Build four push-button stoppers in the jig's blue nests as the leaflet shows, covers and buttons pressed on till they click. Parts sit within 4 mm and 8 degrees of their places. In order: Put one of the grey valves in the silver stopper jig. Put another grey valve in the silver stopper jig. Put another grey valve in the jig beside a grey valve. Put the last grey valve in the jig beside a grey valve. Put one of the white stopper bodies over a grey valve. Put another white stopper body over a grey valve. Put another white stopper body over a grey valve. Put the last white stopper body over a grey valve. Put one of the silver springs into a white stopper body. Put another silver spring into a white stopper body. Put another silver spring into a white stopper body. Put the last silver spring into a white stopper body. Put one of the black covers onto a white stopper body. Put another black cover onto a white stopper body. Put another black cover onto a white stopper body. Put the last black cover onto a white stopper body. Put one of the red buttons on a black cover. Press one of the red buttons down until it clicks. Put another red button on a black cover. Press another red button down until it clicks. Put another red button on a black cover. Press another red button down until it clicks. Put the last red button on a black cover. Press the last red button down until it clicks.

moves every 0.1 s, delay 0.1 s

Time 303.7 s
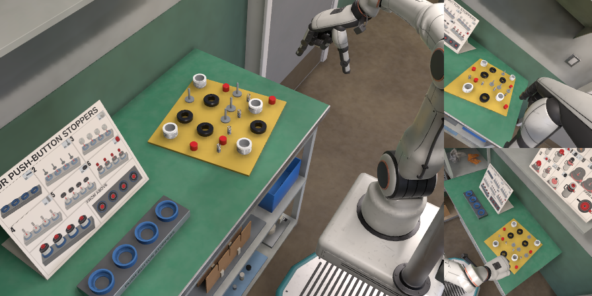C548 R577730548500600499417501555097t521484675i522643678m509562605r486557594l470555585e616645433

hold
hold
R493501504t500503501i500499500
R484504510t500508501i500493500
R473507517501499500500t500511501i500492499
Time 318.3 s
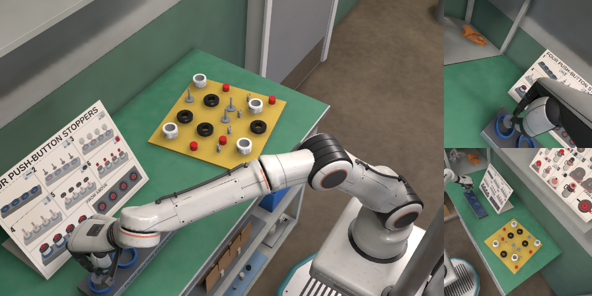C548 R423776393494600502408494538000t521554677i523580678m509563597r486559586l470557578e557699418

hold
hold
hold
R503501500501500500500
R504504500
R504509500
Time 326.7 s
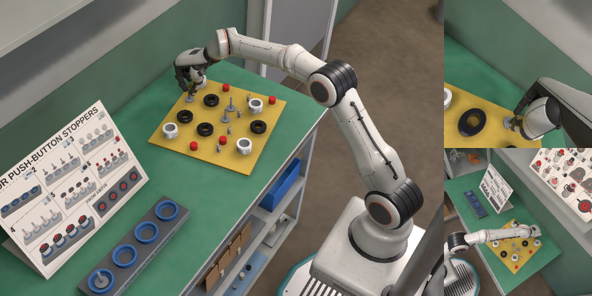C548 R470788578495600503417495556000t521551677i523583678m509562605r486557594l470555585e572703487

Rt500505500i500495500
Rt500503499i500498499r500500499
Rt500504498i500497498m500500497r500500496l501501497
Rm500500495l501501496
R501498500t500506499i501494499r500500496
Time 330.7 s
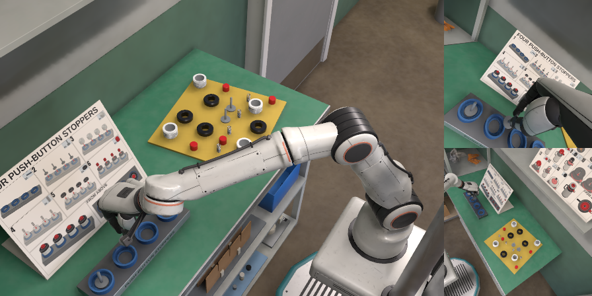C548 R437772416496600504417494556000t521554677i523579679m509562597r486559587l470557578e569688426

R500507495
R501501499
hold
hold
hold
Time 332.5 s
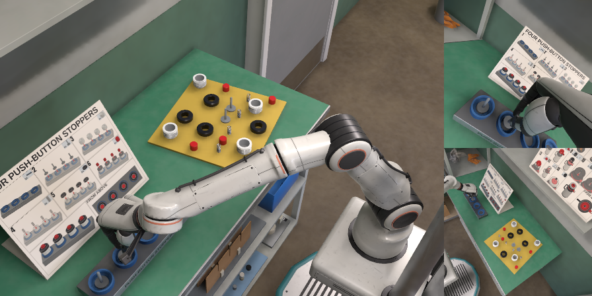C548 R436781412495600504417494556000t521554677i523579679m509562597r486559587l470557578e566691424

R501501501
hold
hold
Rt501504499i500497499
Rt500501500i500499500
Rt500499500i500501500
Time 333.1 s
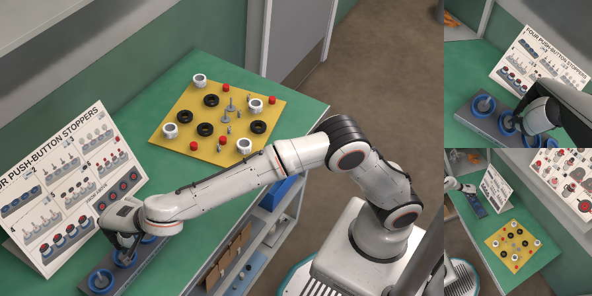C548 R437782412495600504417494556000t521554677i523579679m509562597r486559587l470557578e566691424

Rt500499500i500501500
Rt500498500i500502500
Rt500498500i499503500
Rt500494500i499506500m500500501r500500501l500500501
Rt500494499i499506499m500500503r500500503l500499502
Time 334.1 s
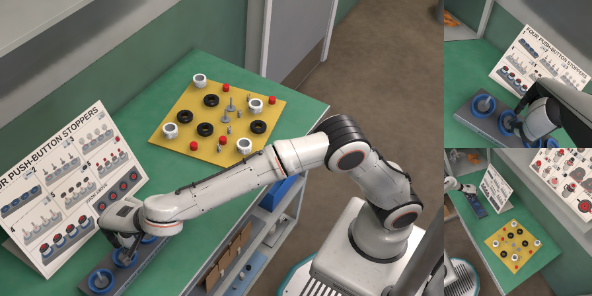C548 R437782413495600504417494556007t521546677i522587678m509562601r486557592l469556581e566691424

R511483520m500500503l501500502
R519489536
R523494545l501499501
R525496548500499500500
R525498548
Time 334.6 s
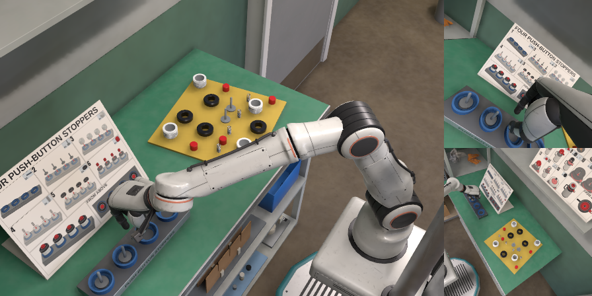C548 R443776426495600503417494556007t522546677i522587678m509562605r486557594l470556584e574685430

R525498548
R525499549500500500500
R525499548
R525499548
R525498548501500500500
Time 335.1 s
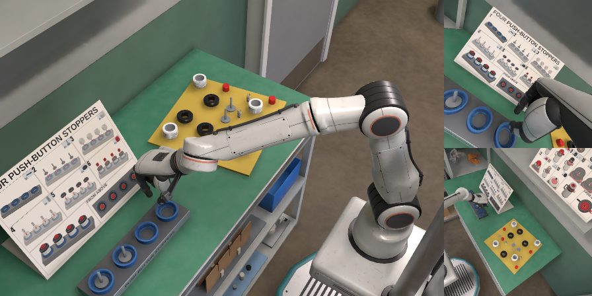C548 R456776453495600503416494554007t522546677i522587678m509562605r486557594l470555584e587678438

R525499548501499500500
R525499548
R525499549
R525498548500500499500
R525499548500499499500
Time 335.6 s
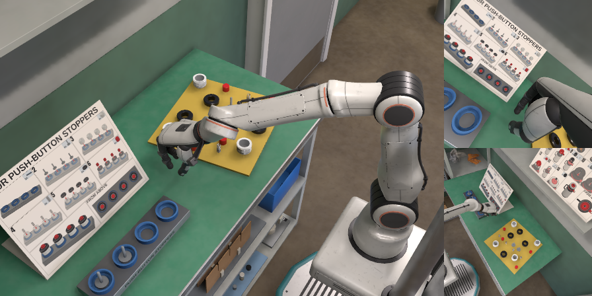C548 R468776479494600503415494553007t522546677i522587678m509562605r486557594l470555584e597676443

R525499549
R525499549501500500500
R525499548
R526499548501499500500
R525499548
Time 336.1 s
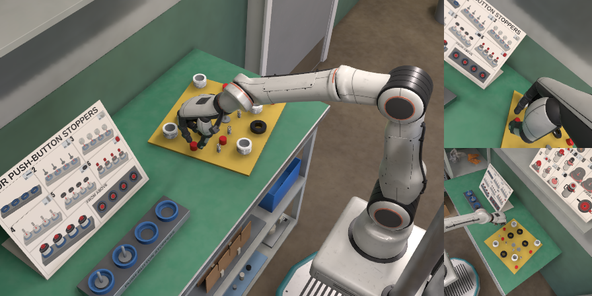C548 R481776506495600502415494552007t522546677i522587678m509562605r486557594l470555584e601675447

R525499548
R525500548
R525500548
R525501548501499499500
R524501545
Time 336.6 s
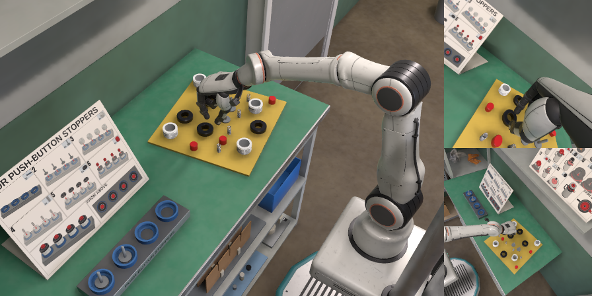C548 R494776533494600502414494551007t522546677i522587678m509562605r486557594l470555584e600677453

R522502541501500500500
R516505530
R510507518
R505505507
R502501501
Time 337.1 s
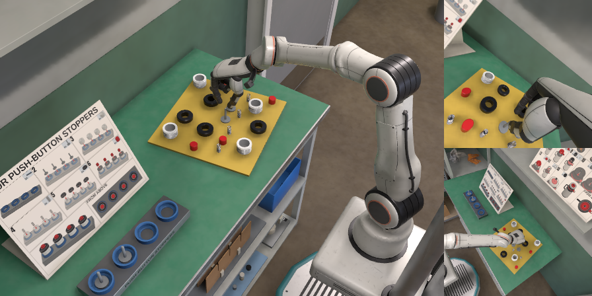C548 R503778552495600502414494550007t522546677i522587678m509562605r486557594l470555584e597679462

hold
hold
hold
hold
R500499498
hold
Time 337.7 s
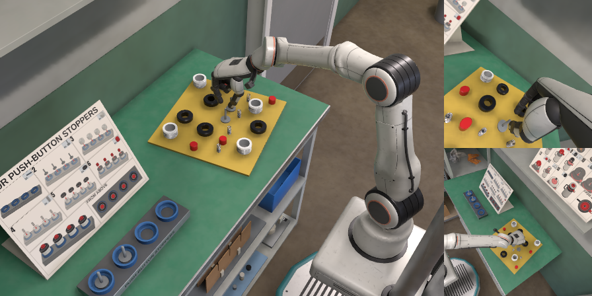C548 R503779552495600503414494550007t522546677i522587678m509562605r486557594l470555584e597679462

hold
hold
R501510499
R501520500
R500522500
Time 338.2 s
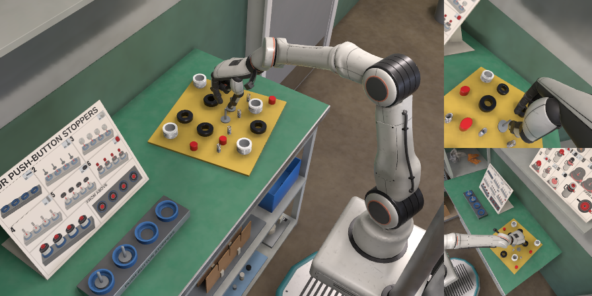C548 R503780552495600503414494550007t522546677i522587678m509562605r486557594l470555584e597679462

R500517500
R501510499
hold
hold
hold
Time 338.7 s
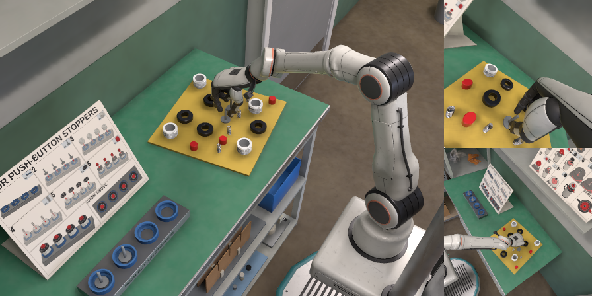C548 R503788552495600503414494550007t522546677i522587678m509562605r486557594l470555584e595680465

Rt500503500i500497500
Rt500506500i500495500
Ri500494500
Rt500505500i501494500
Rt500505500i501494500
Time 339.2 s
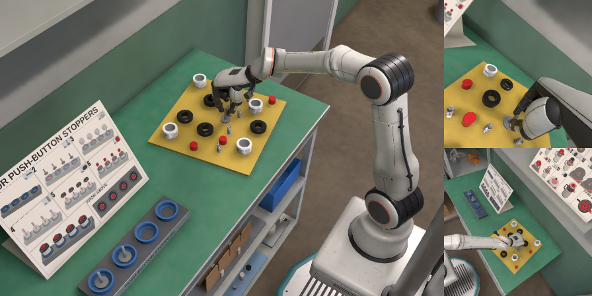C548 R503788552495600503414494550000t522551677i522582679m509562605r486557594l470555584e595680465

Rt500505500i501494500
Rt500502499i500497499
Rt500504498i501495498m500500497r500501497l500500498
Rm500500495r500500496l500500496
R501498499i500497499r500500496
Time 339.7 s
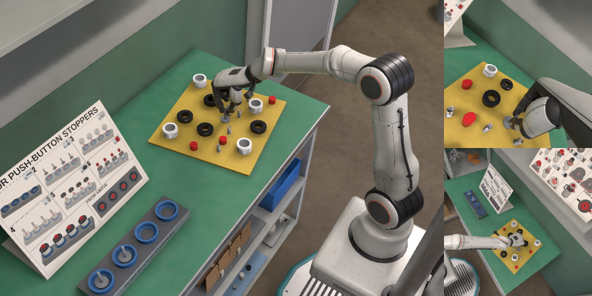C548 R503788552495600503414494550000t522553677i523578679m509562603r486557592l470555583e595680465

R501495499m500500496r499501496l501501497
R501487499
R500479498m500500497r500501498l500501498
R496471489
R491467478
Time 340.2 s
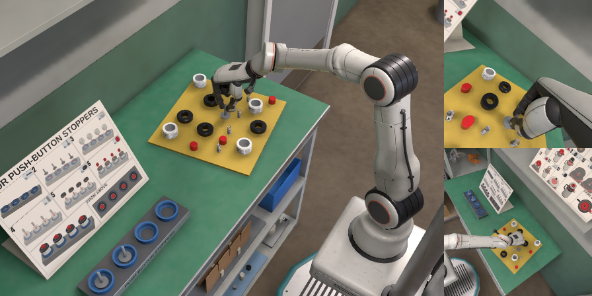C548 R503782551495600503414494550000t522553677i523579679m509562598r486558587l470557579e596680463

R485472466
R482481458
R479489453
R478493453
R478497452499501500500
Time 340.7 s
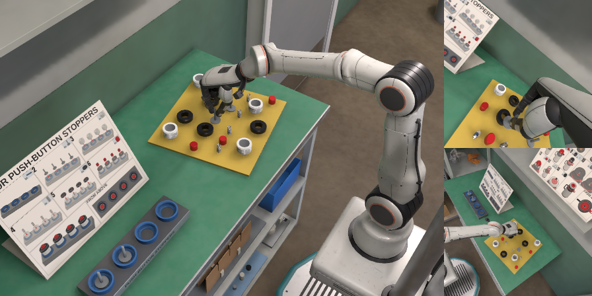C548 R494771530495600503414494551000t522553677i523579679m509562597r486558587l469557578e601676452

R479498452
R479498453
R478499452
R478499452499501500500
R478499453
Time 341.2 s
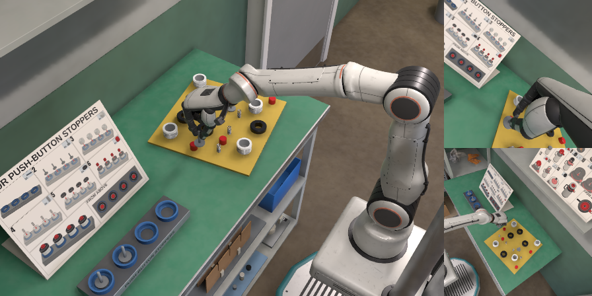C548 R482770504495600504415494552000t522553677i523579679m509562597r486558587l469557578e604675445

R479499453
R479500452499501500500
R479500453
R478500452
R479499453499501501500
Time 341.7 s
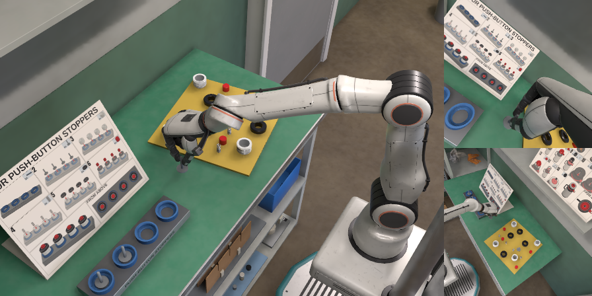C548 R470770478496600504416494554000t522553677i523579679m509562597r486558587l469557578e600675442

R479499453
R479499453
R479500452499500500500
R479501453
R479502453
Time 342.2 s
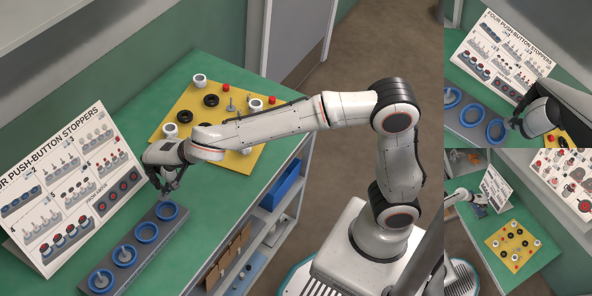C548 R458770451495600504417494555000t522553677i523579679m509562597r486558587l469557578e592677438

R481504456500500500500
R483507461
R488510474
R494511486499500501500
R499507495
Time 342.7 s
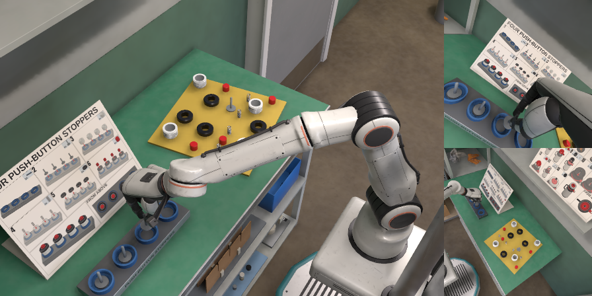C548 R449775432496600504417494555000t522553677i523579679m509562597r486558587l469557578e581681432

hold
hold
hold
hold
hold
R502499502
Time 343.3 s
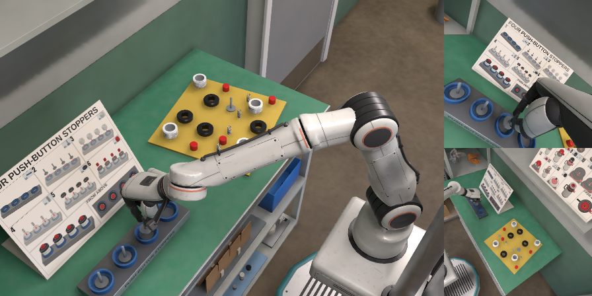C548 R449776431495600504417494555000t522553677i523579679m509562597r486558587l469557578e580682432

hold
hold
hold
R500502501
R499505501
R500510501
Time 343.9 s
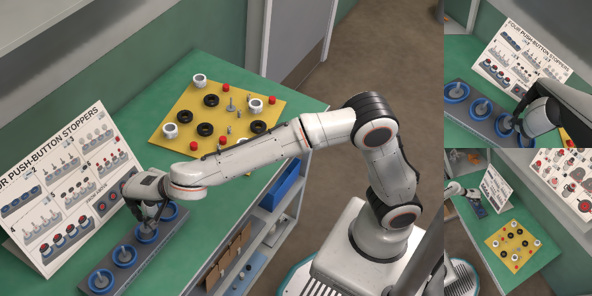C548 R449776431495600503417494555000t522553677i523579679m509562597r486558587l469557578e580682432

R501512501
R501512501
R501509500
R501504500
hold
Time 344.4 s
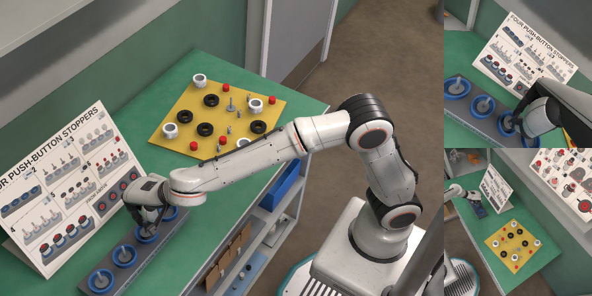C548 R449783432495600503417494555000t522553677i523579679m509562597r486558587l469557578e577683432

hold
Rt501502500r500501499
Rt500501500i500499500r500500499
Rt500499500i500501500r500499500
Ri500502500r500500501
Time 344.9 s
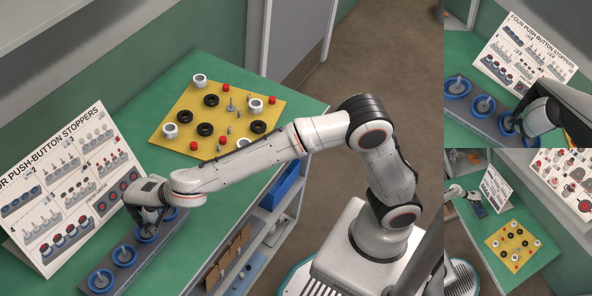C548 R449783432495600503417494555000t522552677i523579679m509562597r486558586l469557578e577683432

Rt500498500i500502500
Rt500498500i500503500
Rt500495500i499507500m500500501r500500501l500500501
R501499500m500500503r500500503l500500502
Rm500500503r500499504l500500502
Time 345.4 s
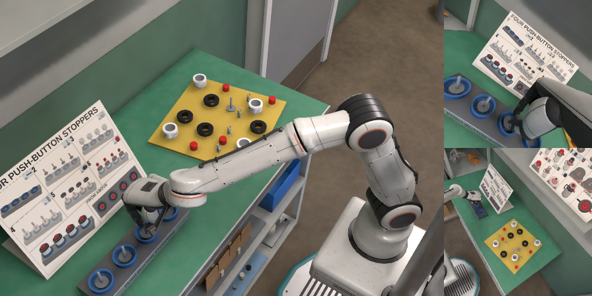C548 R449783432495600503417494555002t522549677i523582678m509562597r486558587l469557578e577683432

Rm500500503r499500503l500500502
Rm500500503r499500503l500500502
Rm500500503r500500503l500500502
R501497501m500500503l501500502
R502489502m500500503
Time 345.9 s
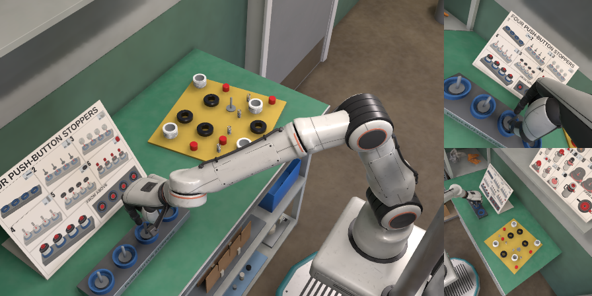C548 R449783432495600503417494555007t522546677i522587679m509562603r486557593l469557582e577683432

R504482505l501499501
R511482521l500499501
R518488538l500499501
R523493547
R524496550
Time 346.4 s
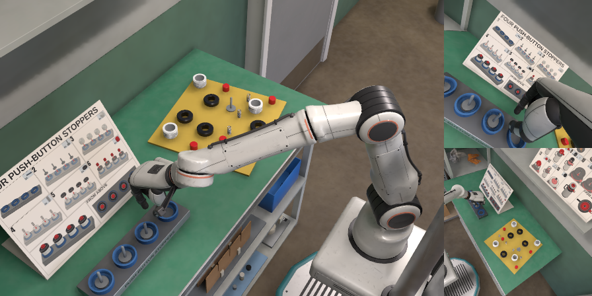C548 R454776443495600503417494555007t522546677i522587679m509562606r486557594l469556584e584680435

R524498551500499500500
R524498550
R524499550
R524499550501500499500
R525499551
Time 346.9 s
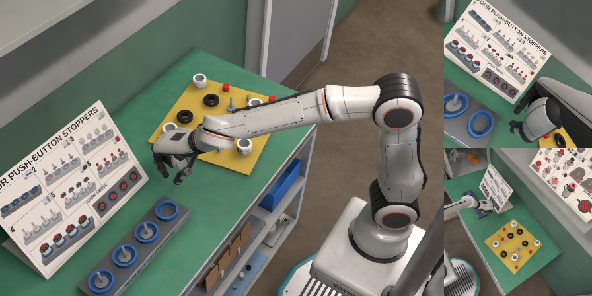C548 R466776471495600503416494554007t522546677i522587679m509562606r486557594l470555584e595676441

R524498550501499500500
R524499550
R524499551
R525499550500500500500
R525500550500499500500
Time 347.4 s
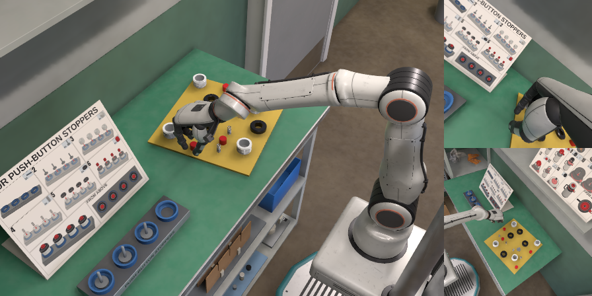C548 R478776498495600502415495553007t522546677i522587679m509562606r486557594l470555584e600675445

R524499550501499500500
R524499550
R524499550
R524499550501499500500
R525500550
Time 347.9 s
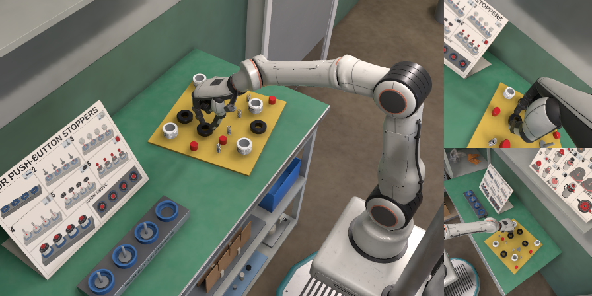C548 R490776526495600502414494552007t522546677i522587679m509562606r486557594l470555584e600676451

R525499550
R524500549501499499500
R524500550
R523501548
R521503543
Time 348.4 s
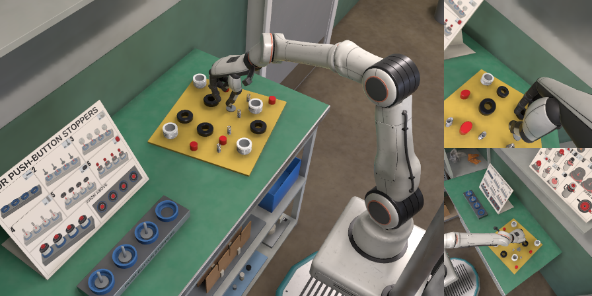C548 R503776554495600502413495550007t522546677i522587679m509562606r486557594l470555584e597679462

R516505532
R509507518
R505504507
R502501501
hold
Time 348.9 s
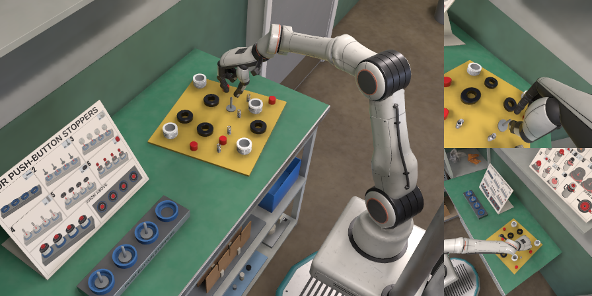C548 R508779567495600502413495550007t522546677i522587679m509562606r486557594l470555584e595682471

hold
hold
hold
R500499498
hold
R500499498
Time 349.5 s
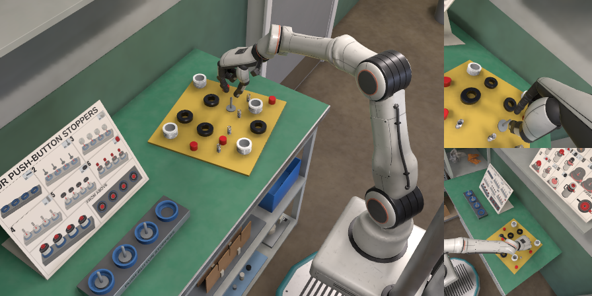C548 R508779566495600503414495550007t522546677i522587679m509562606r486557594l470555584e595682470

hold
hold
hold
R501509500
R501519500
R501522500
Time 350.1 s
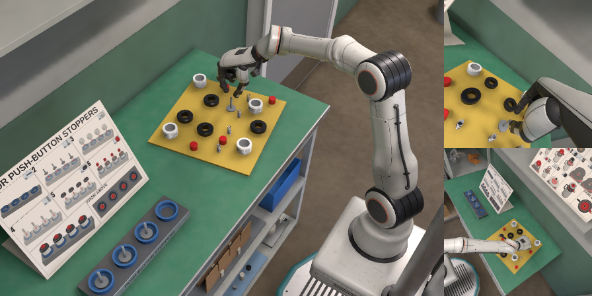C548 R508780566495600503414495550007t522546677i522587679m509562606r486557594l470555584e595682471

R500517500500500501500
R501509499
R501503499
hold
hold
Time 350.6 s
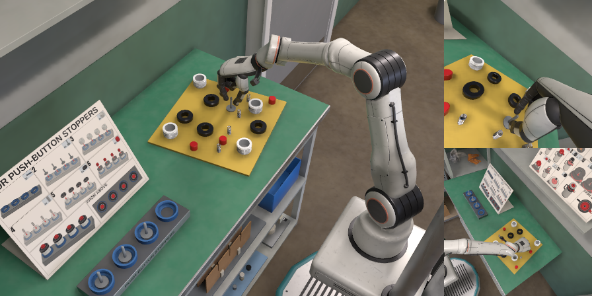C548 R508788566495600502414494550007t522546677i522587679m509562606r486557594l470555584e594684473

Rt500503500i501495500
Rt500506500i501493500
Ri501493500
Rt499505500i500493500
Rt499505500i500493500
Rt500501500i500497499
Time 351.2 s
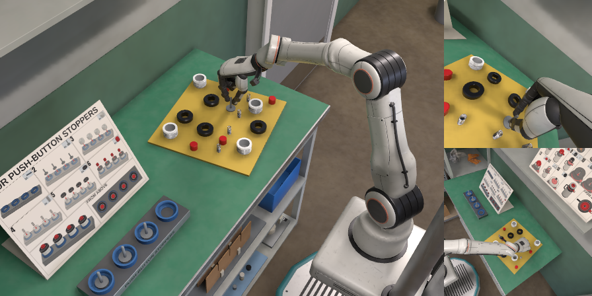C548 R508788566495600502414494550000t522552677i523580679m509562606r486557594l470555584e594684473

Rt501504498i501495497m500500498r500500498l501500499
Ri501495498m500499495r500500496l501501497
Rt501507498i501494499r500500496l501501496
R501497499m500500495r500500496l500500496
R501494499i501493498r499501496l500501497
